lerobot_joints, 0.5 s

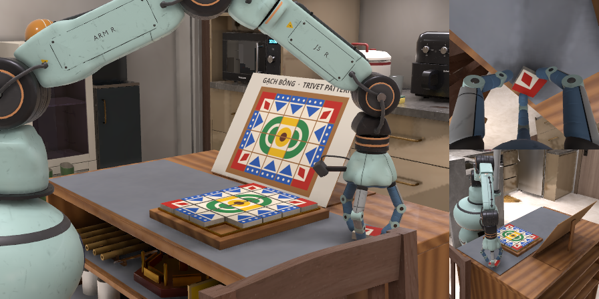R joints 36 51 71 6 53 -60, 489 -366 34, 0 1 -100, 94 35 0, 48, tips 0 -30 145, 29 14 146, -31 16 146. Torso joints 286. Base. Camera -385 -1038 418, 61 76 -21, 78 -63 0
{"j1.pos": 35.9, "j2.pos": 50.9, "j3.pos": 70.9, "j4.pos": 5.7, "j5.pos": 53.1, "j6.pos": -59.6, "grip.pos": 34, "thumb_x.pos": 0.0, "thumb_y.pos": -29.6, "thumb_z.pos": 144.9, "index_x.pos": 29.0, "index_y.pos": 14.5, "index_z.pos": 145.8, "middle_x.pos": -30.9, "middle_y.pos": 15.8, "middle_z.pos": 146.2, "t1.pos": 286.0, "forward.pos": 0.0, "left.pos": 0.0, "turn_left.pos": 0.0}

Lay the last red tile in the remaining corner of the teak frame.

{"j1.pos": 36.2, "j2.pos": 38.2, "j3.pos": 90.3, "j4.pos": 9.8, "j5.pos": 45.3, "j6.pos": -34.4, "grip.pos": 23, "thumb_x.pos": 0.0, "thumb_y.pos": -29.2, "thumb_z.pos": 144.7, "index_x.pos": 22.6, "index_y.pos": 13.3, "index_z.pos": 144.0, "middle_x.pos": -22.8, "middle_y.pos": 13.7, "middle_z.pos": 144.1, "t1.pos": 286.0, "forward.pos": 0.0, "left.pos": 0.0, "turn_left.pos": 0.0}
